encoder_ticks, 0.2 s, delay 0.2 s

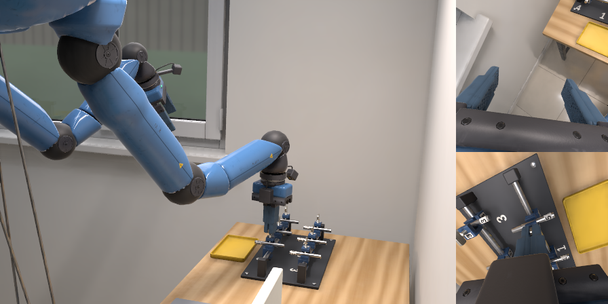R joints 15 34 71 0 -105 167, 609 -357 112, 0 0 -100, 4 100 0, 3. L joints -18 43 96 0 -104 135, 688 19 359, 54 -18 -82, -77 -49 -41, 94. Torso joints 706. Camera -727 -935 610, 86 46 -20, 48 -88 3
2217,2432,2860,2047,850,3949,3,1844,2535,3139,2049,868,3581,94,706

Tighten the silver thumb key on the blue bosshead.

2216,2433,2857,2047,852,3952,31,1845,2535,3139,2049,868,3581,94,705
